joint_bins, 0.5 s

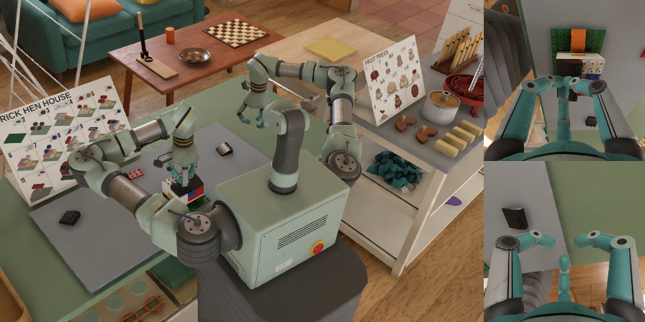R joints 107 46 -110 86 -109 101 -51, 548 -319 950, 0 0 -100, -54 -84 0, 32, tips 0 -24 133, 21 13 132, -21 12 133. L joints 91 23 -78 119 -129 128 89, 394 66 970, 0 3 -100, 78 63 2, 0, tips 0 5 144, 6 -5 143, -6 -5 143. Torso joints 317. Base. Camera -549 553 1965, 61 -46 -65, -56 -83 6

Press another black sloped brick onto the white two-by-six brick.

128 128 128 128 128 128 128 58 128 128 128 128 128 128 128 128 128 119 129 123 131 121 122 131 0 128 128 128 128 128 128 128 128 128 128 128 128 128
